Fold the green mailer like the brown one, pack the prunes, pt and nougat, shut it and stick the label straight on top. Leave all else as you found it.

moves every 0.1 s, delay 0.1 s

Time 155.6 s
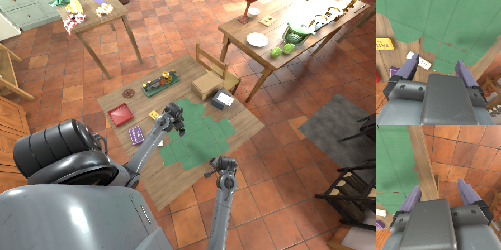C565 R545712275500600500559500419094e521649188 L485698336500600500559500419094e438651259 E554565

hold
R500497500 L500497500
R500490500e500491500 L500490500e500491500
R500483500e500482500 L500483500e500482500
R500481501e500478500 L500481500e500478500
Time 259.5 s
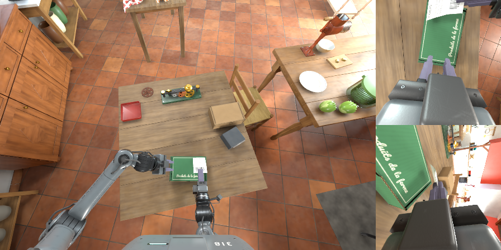C568 R514706261500541591500409541000e573642171 L481704268546589500500500400030e401641214 E500569

R459515498500501500500 L536505514500501514479e534509545
R476518498 L539505516500501514500e533501559
R492520496 L536507516500500515493e536495562
R501519493 L534511513500500514500e540492555
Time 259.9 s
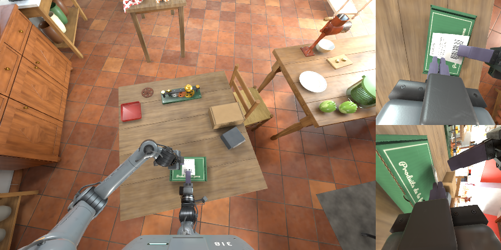C568 R502714260501541591501409541000e558644173 L497707275526597499499500400000e416642236 E500569

R502517492 L530515511500501512500e541492540
R500515493 L517522507500500508500e527497518
R499512495 L507527502
R499507496 L500519499
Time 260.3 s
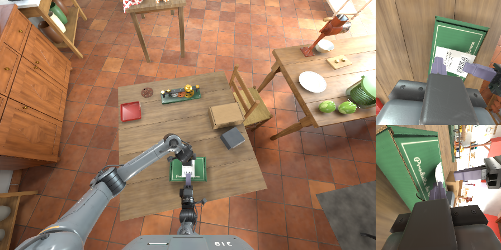C568 R503720257501541591501409541000e556644174 L506715278514599500499500400000e428640247 E500569

hold
L500500501
hold
L500502500
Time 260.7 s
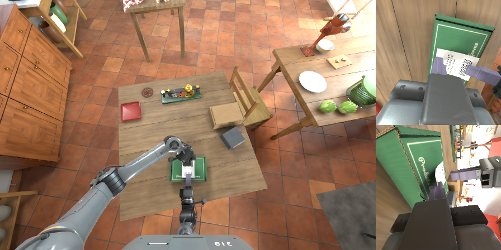C568 R502721257501541591501409541000e555644174 L506718278514599500499500400000e428640246 E500569

L500509500
L500517500
L500517499
R501500500500500500516 L501513500501500500500
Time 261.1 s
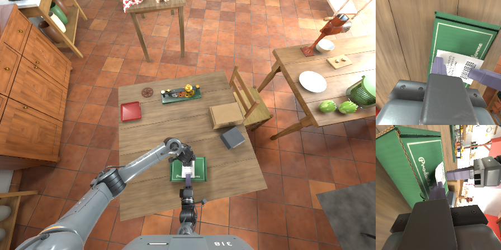C568 R502721257501541591501409541000e555644174 L506724278514599499499500400000e428641246 E500569

L500507500
L500504500
R500499495500499500500
R500497489
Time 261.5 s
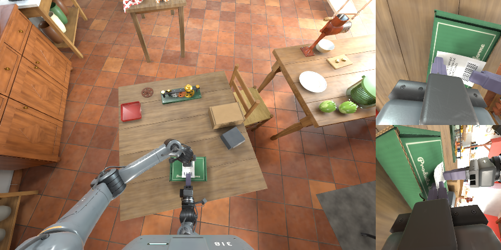C568 R503721257501541591501409541013e555644174 L506724278514599500499500400000e428641246 E500569

R501498481500500500500
R500501475500501500492
R500509474500500500500
R500516478500500500484
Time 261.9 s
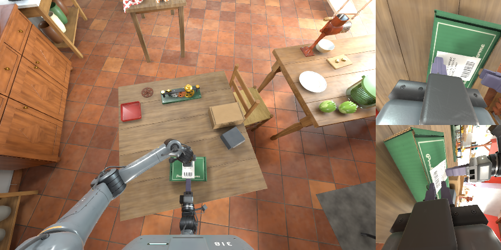C568 R502722246500541591500409541017e555642170 L506724278514599500499500400000e428641246 E500569

R501520490 L500504498
R500520501 L500504495
R501514507 L500504489
R501507504 L500504482
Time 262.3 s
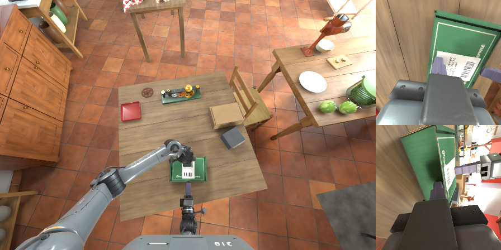C568 R503729245501541591500409541000e549642172 L506724278514599501499501400000e428641245 E500569

L500504475
R500501501500500500500 L500505473
L500505471
R500500502 L499505469
